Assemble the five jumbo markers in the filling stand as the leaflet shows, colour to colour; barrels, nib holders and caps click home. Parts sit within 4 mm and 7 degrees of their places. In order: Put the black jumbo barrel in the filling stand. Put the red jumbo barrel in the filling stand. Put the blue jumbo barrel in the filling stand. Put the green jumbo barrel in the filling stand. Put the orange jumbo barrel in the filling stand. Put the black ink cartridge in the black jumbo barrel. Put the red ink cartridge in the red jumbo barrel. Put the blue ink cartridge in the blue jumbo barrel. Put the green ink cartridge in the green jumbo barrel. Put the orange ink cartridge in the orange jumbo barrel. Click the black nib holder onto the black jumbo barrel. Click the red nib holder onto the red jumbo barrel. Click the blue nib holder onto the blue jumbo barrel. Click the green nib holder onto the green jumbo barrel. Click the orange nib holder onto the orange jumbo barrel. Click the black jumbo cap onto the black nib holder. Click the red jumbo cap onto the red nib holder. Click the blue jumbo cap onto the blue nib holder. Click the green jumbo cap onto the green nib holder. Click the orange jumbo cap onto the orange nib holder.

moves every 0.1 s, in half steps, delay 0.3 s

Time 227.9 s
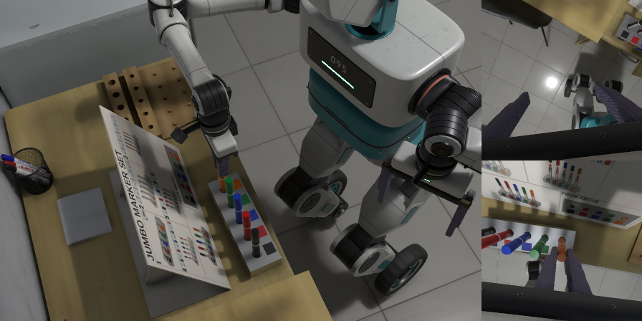C557 R470820450500600500460500592017e443758520 L566779394500600500416500554128e631747378

R500500500
hold
hold
hold
R500500500500500500517
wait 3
R500496500
R500484500
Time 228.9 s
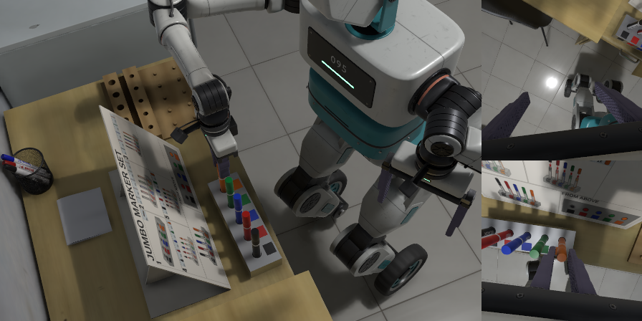C557 R470820450500600500460500592034e443758520 L566779394500600500416500554128e631747378

R500466500
R503444501
R510428505500500500540
R526420512500500500540
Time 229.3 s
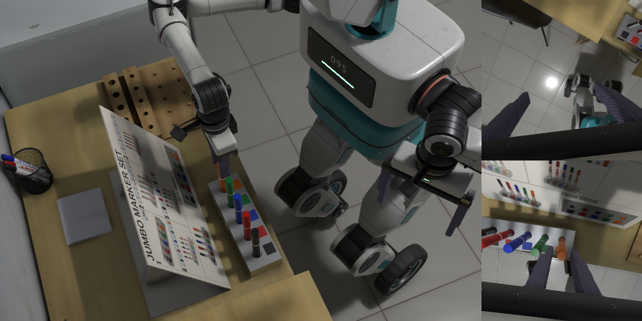C557 R469816450500600500460500592034e443756520 L566779394500600500416500554128e631747378

R539420518502500499540
R542428519502500499540e514444501
R536444516500500500540e516440507
R526464512500500500540e512462504
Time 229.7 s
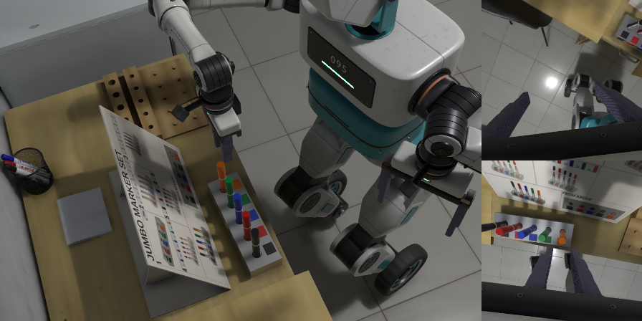C557 R475799452500600500460500592055e445747519 L566779394500600500416500554128e631747378

R514480508502500499540
R506492501502500499540
R502498499500500500527
R500500500
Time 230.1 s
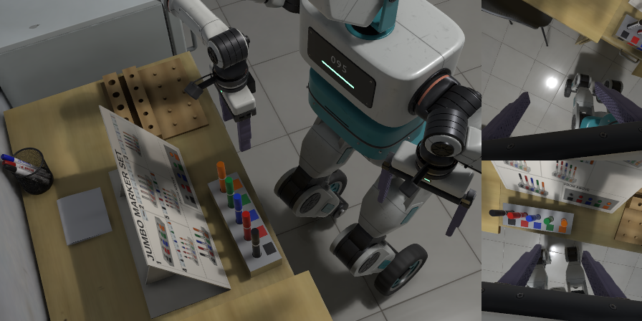C557 R481791455500600500460500591091e447739520 L566779394500600500416500554128e631747378

hold
hold
hold
hold
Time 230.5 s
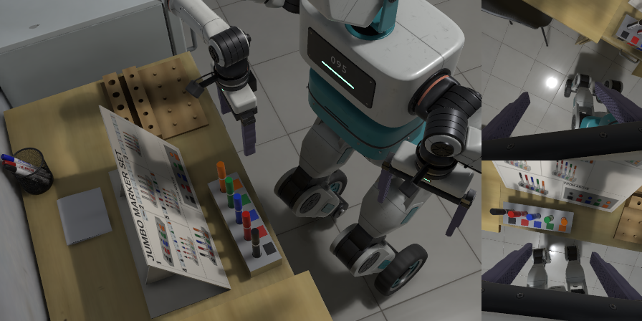C557 R481790455500600500460500591114e448738520 L566779394500600500416500554128e631747378

hold
hold
hold
hold
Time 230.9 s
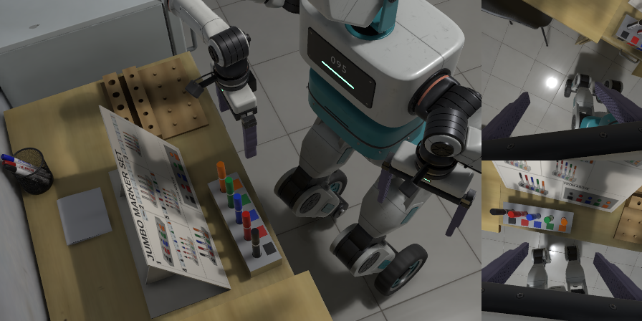C557 R481790455500600500460500592128e448738520 L566779394500600500416500554128e631747378

hold
hold
hold
hold
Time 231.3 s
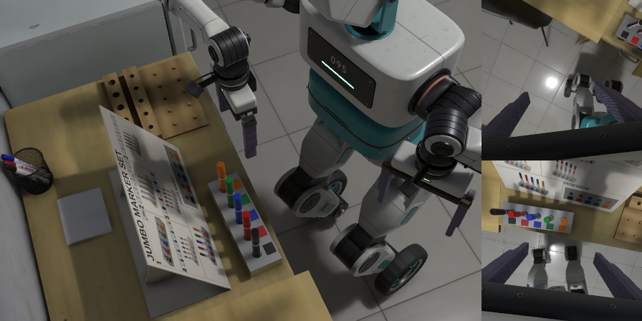C557 R481790455500600500460500592128e448738520 L566779394500600500416500554128e631747378

hold
hold
hold
hold
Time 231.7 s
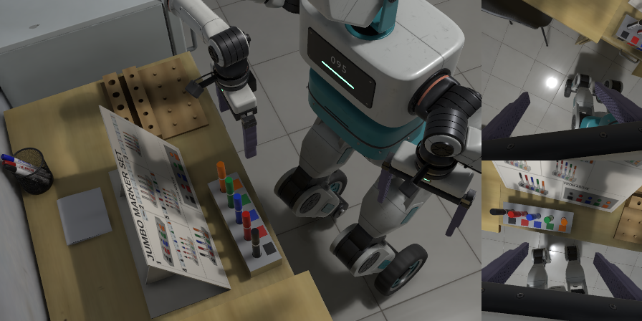C557 R481790455500600500460500592128e448738520 L566779394500600500416500554128e631747378

done
